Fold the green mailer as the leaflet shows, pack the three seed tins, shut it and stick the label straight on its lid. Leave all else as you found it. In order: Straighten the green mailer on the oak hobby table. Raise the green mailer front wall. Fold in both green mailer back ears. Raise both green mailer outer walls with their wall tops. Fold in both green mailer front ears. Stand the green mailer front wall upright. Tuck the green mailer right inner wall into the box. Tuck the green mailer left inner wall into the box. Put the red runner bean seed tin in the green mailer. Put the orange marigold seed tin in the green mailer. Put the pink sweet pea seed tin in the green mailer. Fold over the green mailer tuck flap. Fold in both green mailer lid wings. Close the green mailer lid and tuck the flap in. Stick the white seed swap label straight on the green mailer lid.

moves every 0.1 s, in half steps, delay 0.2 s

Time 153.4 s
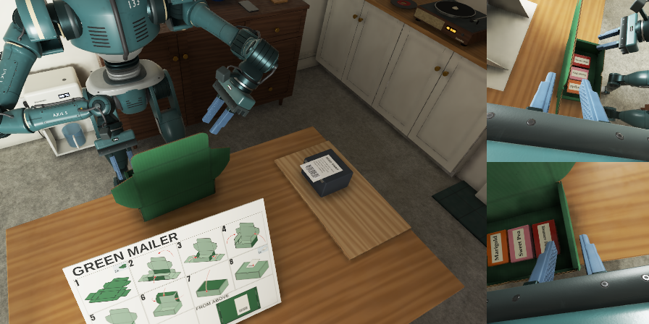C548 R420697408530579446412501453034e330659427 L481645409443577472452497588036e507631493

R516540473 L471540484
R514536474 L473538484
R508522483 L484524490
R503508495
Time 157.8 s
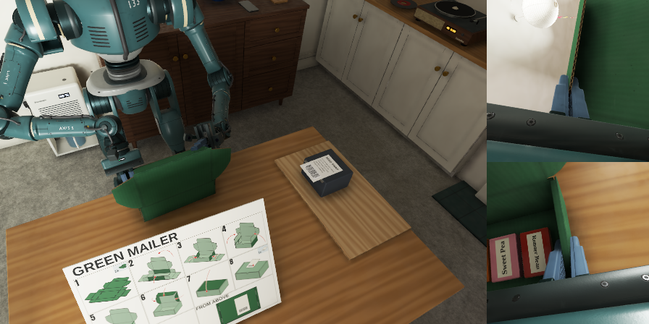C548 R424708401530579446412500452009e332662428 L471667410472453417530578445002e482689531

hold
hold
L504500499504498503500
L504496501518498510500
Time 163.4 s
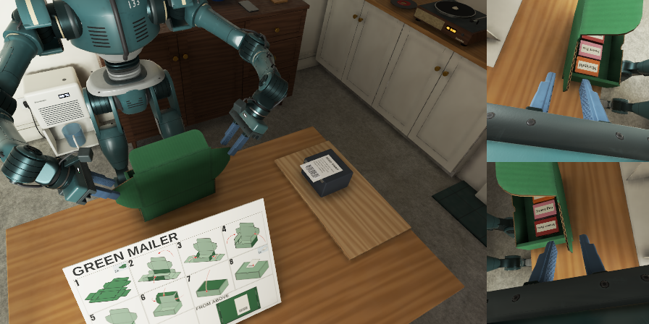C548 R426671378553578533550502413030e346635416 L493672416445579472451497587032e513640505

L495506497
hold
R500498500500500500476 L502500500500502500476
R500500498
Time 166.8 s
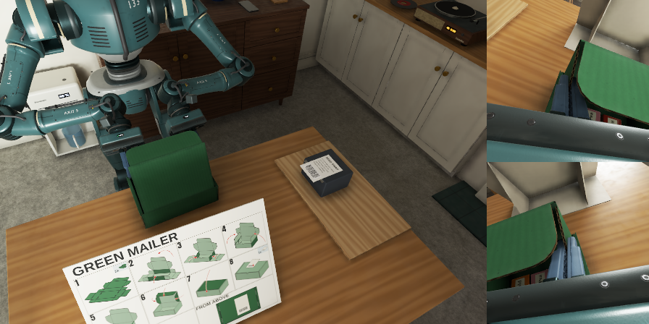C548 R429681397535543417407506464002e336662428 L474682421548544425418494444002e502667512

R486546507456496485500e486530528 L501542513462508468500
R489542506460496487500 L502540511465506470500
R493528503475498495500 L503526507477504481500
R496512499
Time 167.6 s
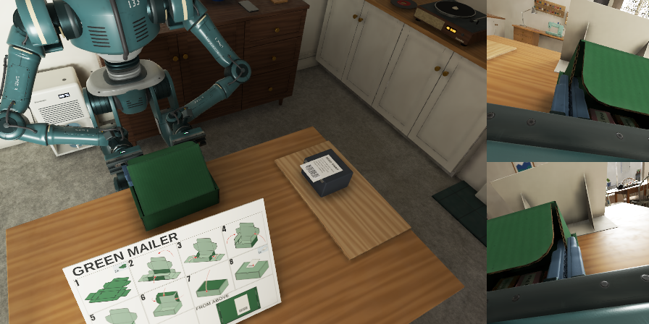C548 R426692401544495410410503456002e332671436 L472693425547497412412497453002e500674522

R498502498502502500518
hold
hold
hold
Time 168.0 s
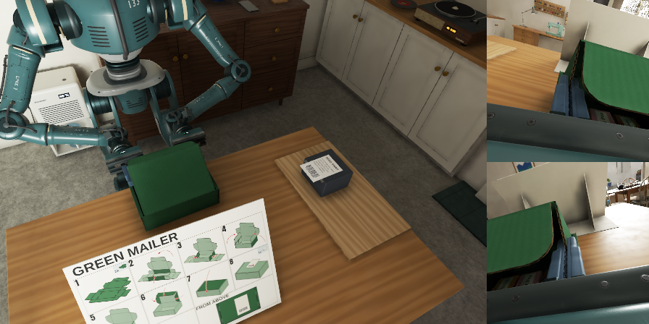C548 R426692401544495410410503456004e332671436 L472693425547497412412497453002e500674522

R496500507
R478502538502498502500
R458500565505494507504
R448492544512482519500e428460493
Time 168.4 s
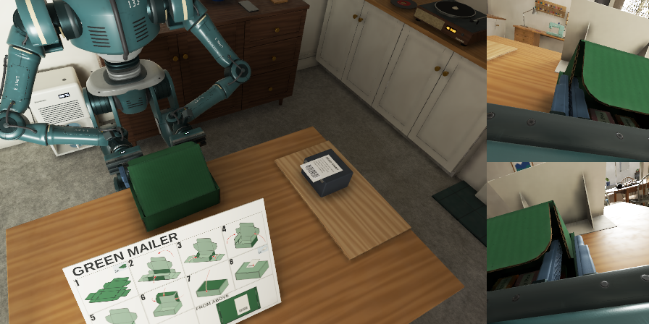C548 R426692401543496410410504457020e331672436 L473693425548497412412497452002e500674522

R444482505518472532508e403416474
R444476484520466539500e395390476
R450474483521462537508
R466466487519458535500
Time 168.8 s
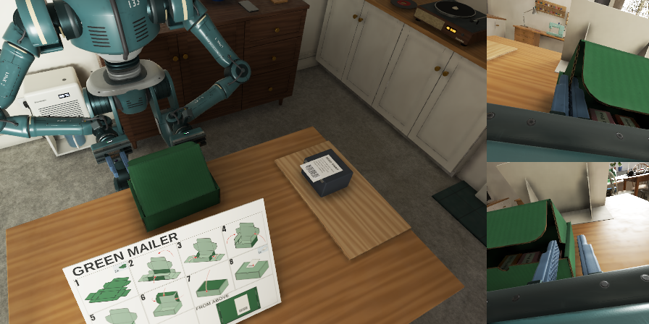C548 R415691409553510416416495446029e316663435 L473693425548497412412497452002e500674522

R484458488514456532509
R506450493509452524500
R521448498508450520509
R524452501507456516500
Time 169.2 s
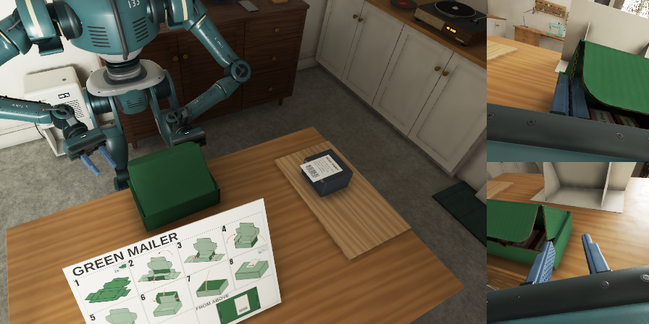C548 R407684406569537438439484422045e298639435 L473693425548497412412497452002e500674521

R524462503506464511500
R522468505504468511500
R518474502502474509500
R510484500501486504500
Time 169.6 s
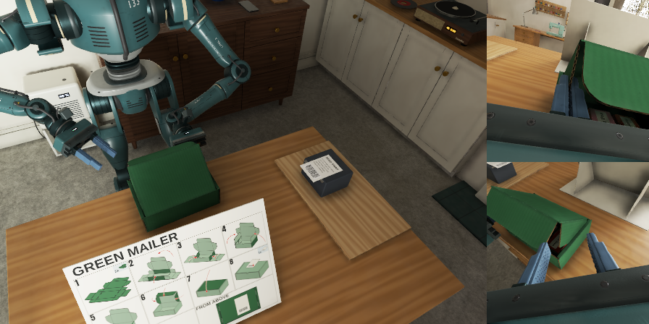C548 R412674406580549465470482406054e296625433 L473693425548497412412497452002e500674521

Re498506500
Re492530507 Le500502500
R498502500e490530508
Re494528507
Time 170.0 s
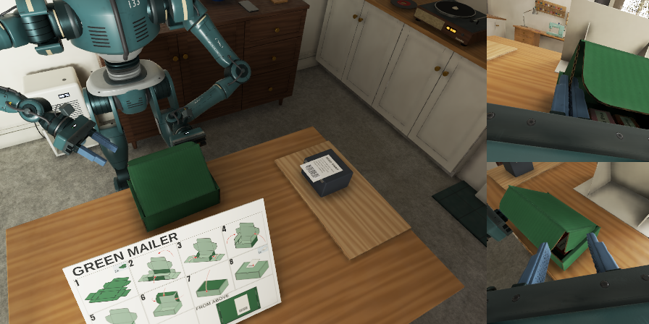C548 R414671406582552475482482403054e298619431 L473693425548497412412497452002e500674521

Re494528507
Re494528507
Re494526507
Re496530507
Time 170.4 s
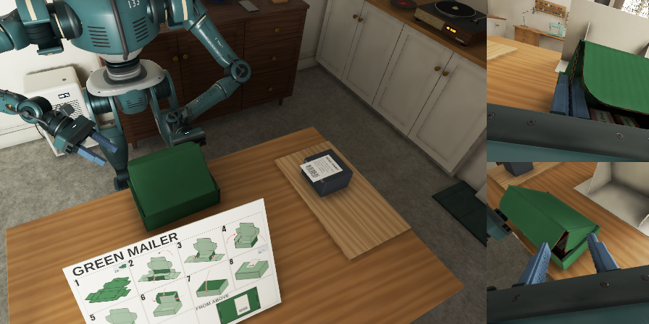C548 R414671406581553475482483403054e297625433 L473693425548497412412497452002e500674522

Re496528507
R500500500e498530508
R504498501500498502508e503530505
R522494505504482509500e526514483
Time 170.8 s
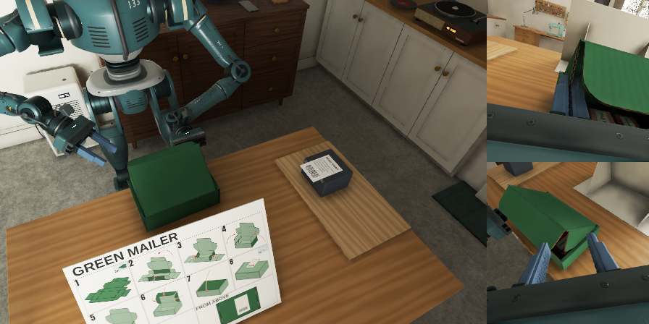C548 R414671406581553475482483403054e296631434 L473693425548497412412497452002e500674521

R543488509507466518509
R566490516510456522500
R583504525513452527505
R590510529513452527500
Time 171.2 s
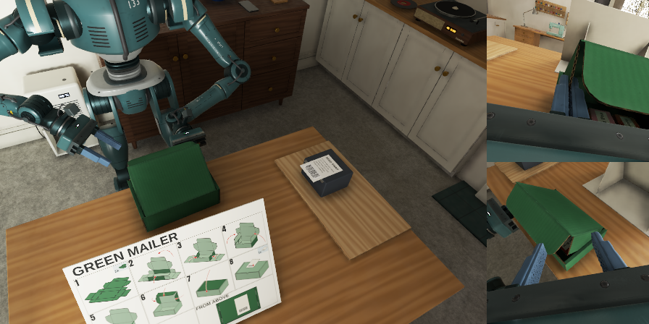C548 R419669407580559487495485401068e301635431 L473693425548497412412498452002e500674521

R590514527512454529496
R577520522511462527500
R559530519510470520487 L500500500498500500512
R532540511506482511500e564506495
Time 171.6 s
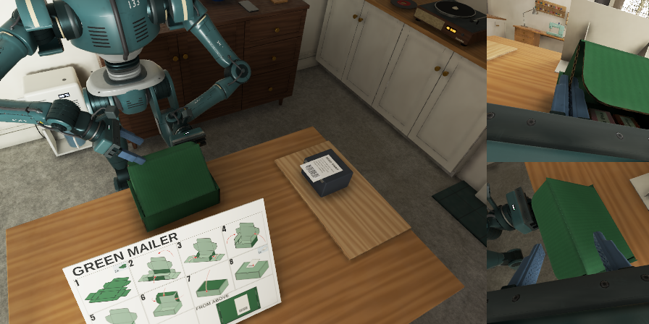C548 R437671412565573520532497405073e328636418 L473693425548497412412498452002e500674521

R512546502 L498500502500500500505
R500534498500500502500 L487502524504500501500
R498518500 L472504555509502504496
R500506502 L481506551522506511500e522490531
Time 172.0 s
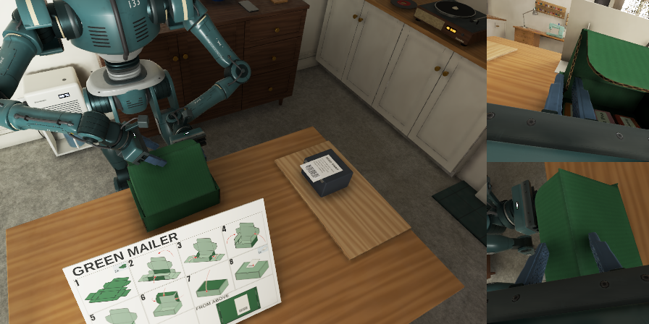C548 R446679415553578533546505412060e344638417 L473693425548497412412498452012e500674522

L503508523538512516494e539468520
L518508504547514518500e547452512
L518508504551514521500e545448507
L509514506538510516500
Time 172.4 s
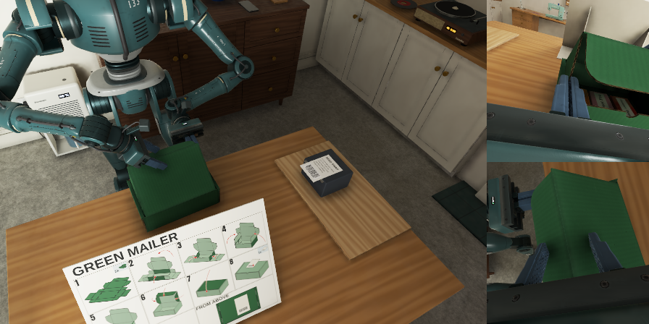C548 R446681415553578532546506411060e344639417 L470695434543515411410499456000e504672527

L503528505517506508500
L502526500
L502514500
hold
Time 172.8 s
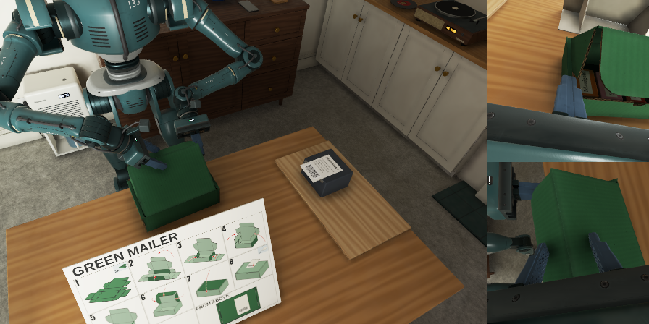C548 R446681415553578532546506411060e344639417 L472698434533542416407500463000e510665529

hold
R500510502485500493493
R499518504470500486491
R497520504467500483500
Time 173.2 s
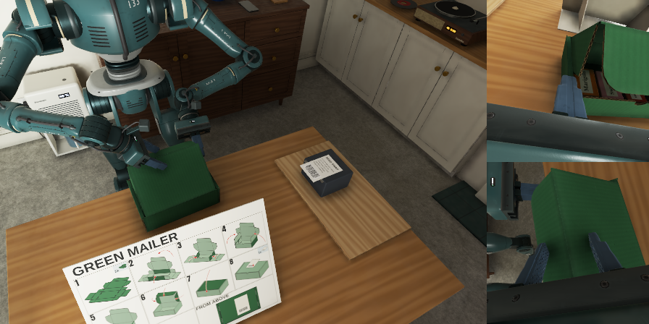C548 R446681415553578532546506411060e344639417 L472698434533541415407500464000e510665529

R500516500467500481497
R500514498465500482500
R501514496465500482500
R503514496465500482500
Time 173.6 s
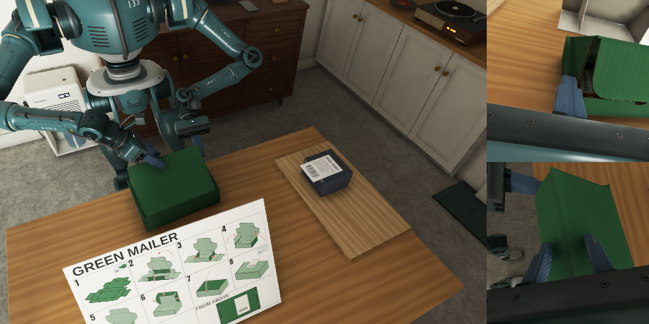C548 R445684416563577514545479413048e336640418 L472698434533540415407500464000e510665529

R501516496467500483496
R500518500469500483500
R500524502476500487500
R499526504493500496500e492514507
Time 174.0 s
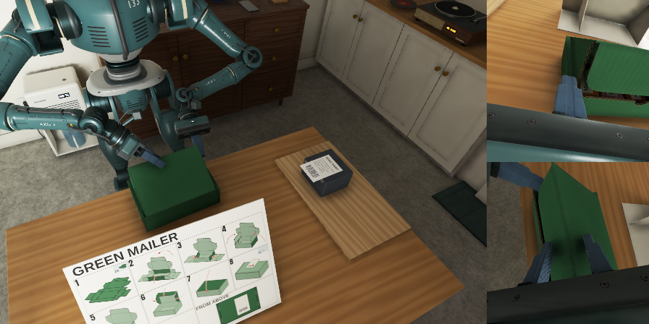C548 R445687416573569495540452422044e330644420 L472698434533540415407500464000e510665529

R497528505511500506504e505496497 L502512500
R497524505526502514500e514484491
R497518505533502519500
R497512505535500520500
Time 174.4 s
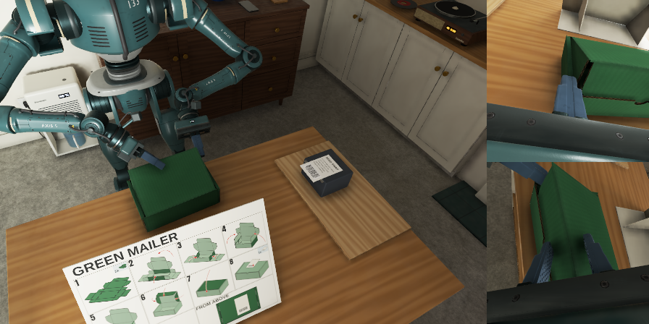C548 R445691417575565491538445426048e328647422 L472698434533540415407500464000e510665529

R497512505535500520507
R496516507533500517500
R498520510532498515504
R498528510524498513500
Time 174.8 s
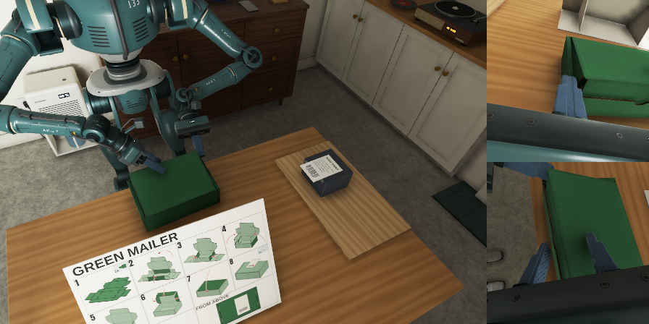C548 R444694419566575507544470415056e333643419 L472698434533541415407500464000e510665529

R498532508516500510500
R499522506
R500510502504500503500
hold
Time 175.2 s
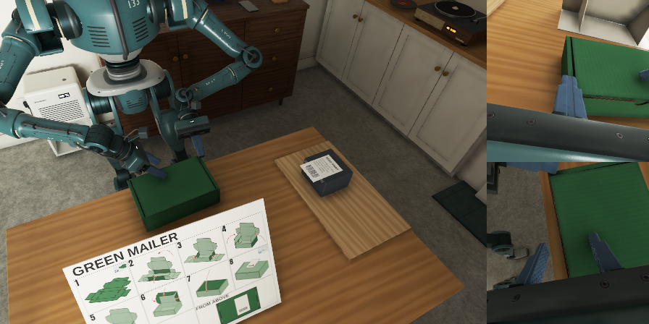C548 R443699420559578521546489412060e337645419 L472698434533541415407500464000e510665529

hold
R496466491502500502495 L513490517511498494500
R490432478501500504481 L530472531519496486510
R483438454499500506500e496460489 L562482515528494475508
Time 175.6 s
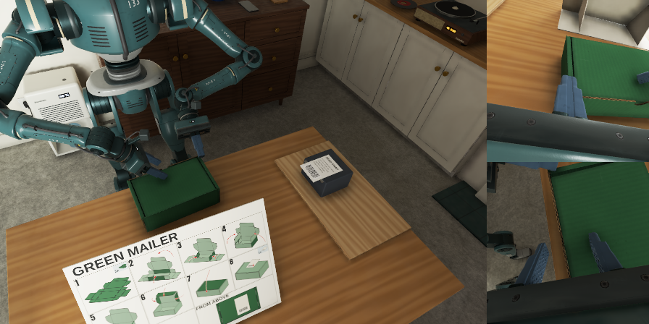C548 R443700421559578522546491412060e337645420 L472698434533541415407500464000e510665529

R474472437500498508478 L590512492534492466507
R472490427502498509500 L605526479538492463500e514468474
R473492425500500510482 L606524479539492461503e510470471
R472490427500500510500 L608518484537490459500e504476470
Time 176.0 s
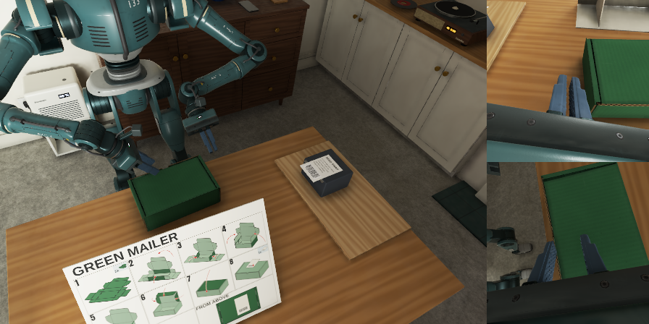C548 R439689412555581523547493412032e336639418 L484696437544549425410523462010e514659529

R470490426500500510482 L607516486537488459505e499482467
R470492426500500510500 L608512484538488457500e494488462
R473492433500500508500 L605506485537486452504e489492457
R484496460499500506500 L597500488533486448500e484496452
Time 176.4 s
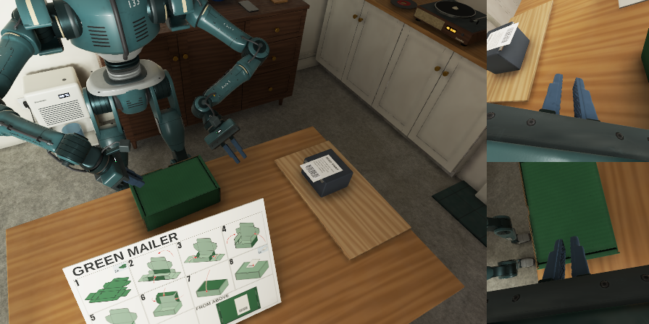C548 R433687396549584524547497412005e339636417 L508701433564551443425558468018e515654522

R495498487 L589494486531486447504
L581490486529486447500
L575488485528486447504
L567484483528486447500
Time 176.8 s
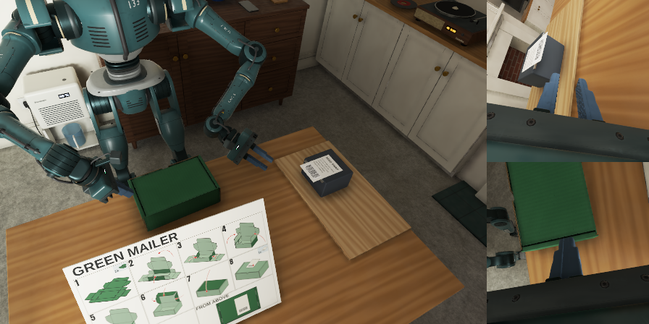C548 R429686387545586524548499412000e342634416 L530701429586535462456588481026e512653512

L557482483525488450500
L533488489515494468500
hold
hold
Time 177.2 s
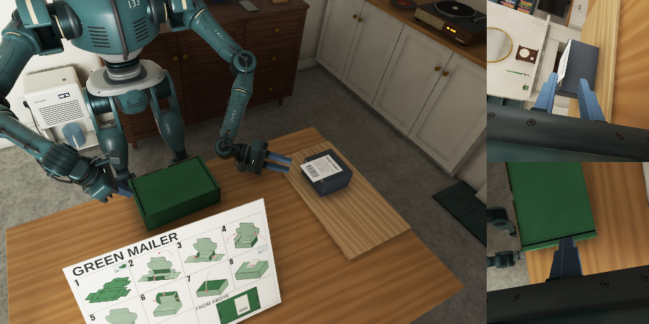C548 R429686386545586523547499412000e342634416 L545698426597504476495600498030e504655501

L498502500
hold
hold
R500500498
R502502498 L498502500
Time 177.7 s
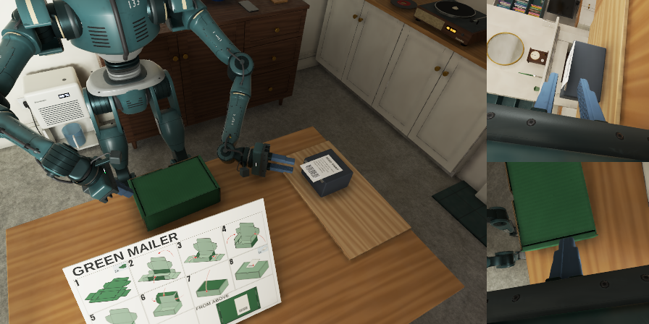C548 R429686386545586523547499412000e342634416 L546698425597500476500600500030e502656500

hold
hold
hold
L519498496500498500500
L537498491
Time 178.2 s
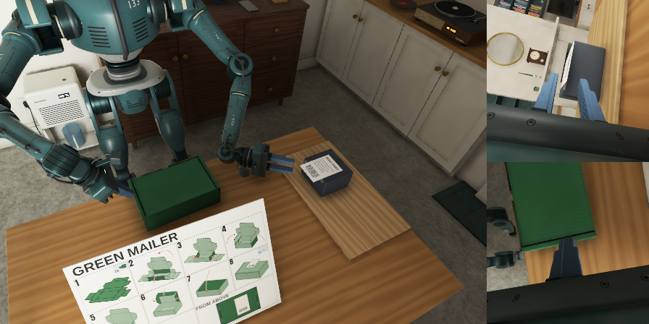C548 R429687386545586523547499412000e343634416 L546698425597500476500600500030e502656500

L543498491
L539500492
L524500495
hold
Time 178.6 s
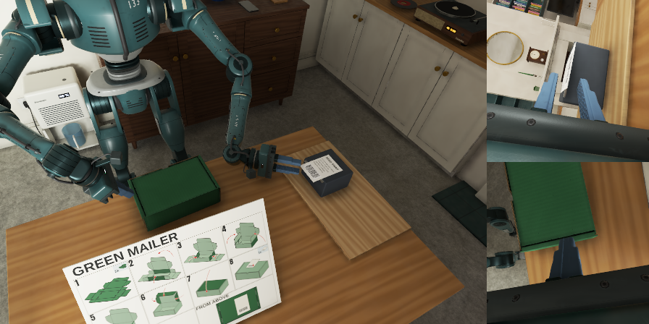C548 R429687386545586523547499412000e343634416 L552698424597500477500600500030e501656499

L500500500
L500500500500500500470
hold
hold
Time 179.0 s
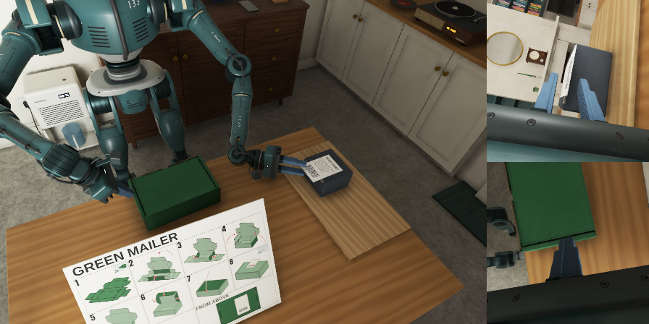C548 R429686386545586523547499412000e343634416 L555698423597500477500600500030e501656498

hold
hold
hold
hold
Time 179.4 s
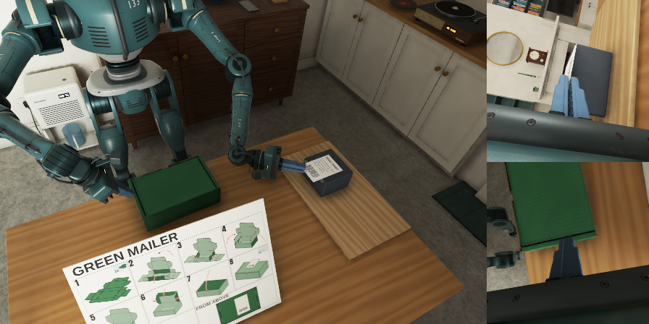C548 R429686386545586523547499412000e343634416 L555698423597500477500600500000e500656498

hold
L495494497497498505500
L487484493496500511500e514480501
L480470490496500509500
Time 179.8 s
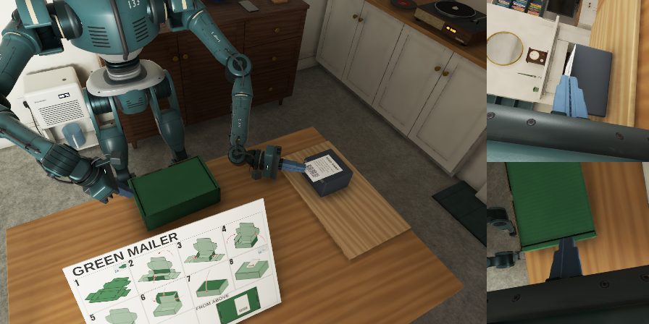C548 R429686386545586523547499412000e343634416 L555698423597500477500600500000e500656498

L479456492
L477444493503502496500
L468438495504506491500
L442458506504518491500
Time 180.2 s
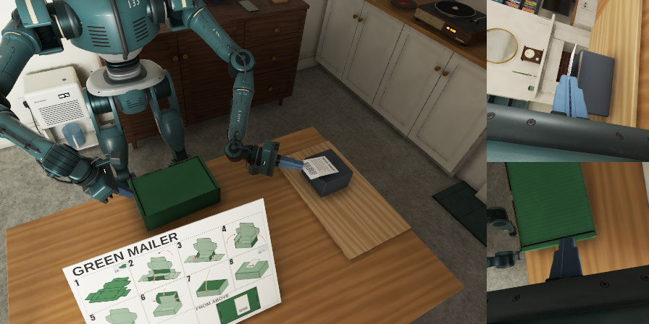C548 R429686386545586523547499412000e343634416 L552692421597505477494600498000e504651498

L417482517503528496500e537482540
L404498527502534500500e534486542
L400500528500534502500
L398502528500534502500
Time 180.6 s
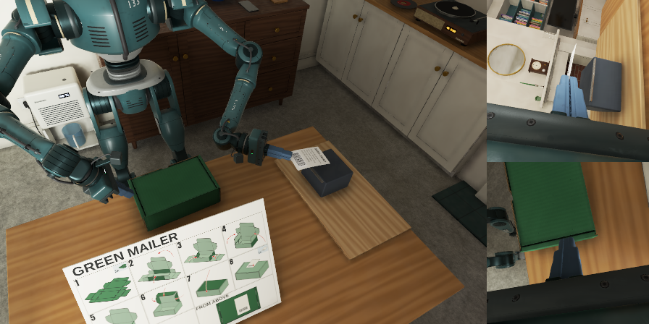C548 R429687386545586523547499412000e343634416 L540683423594501465499600501000e510647504

L399502526500534502500
L397504523500536502500e508500518
L394504517502538502500e504498509
L391504504502542502500e502498502
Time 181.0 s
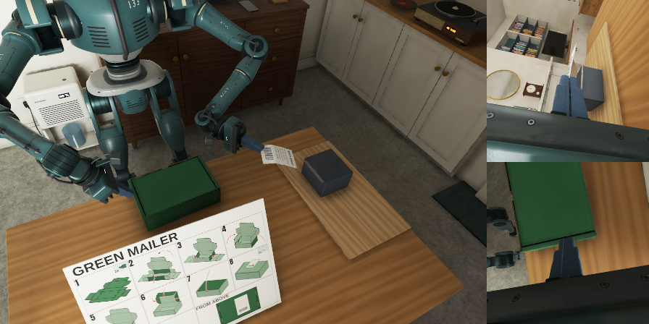C548 R429686386545586523547499412000e343634416 L518683429582503443497600502000e515646512

L388506489502546502500e497502495
L389506475502550502500e496498489
L393506463502554502500e495492485
L396506458501554504500e495488483
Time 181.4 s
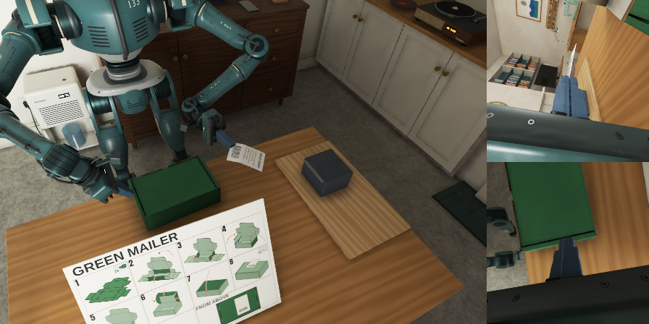C548 R429686386545586523547499412000e343634416 L494683430560505421496600504000e515646513

L396508458501554504500e494486478
L398506462501554504500e494486478
L399506467501554504500e492486478
L397504472501554504500e491486476
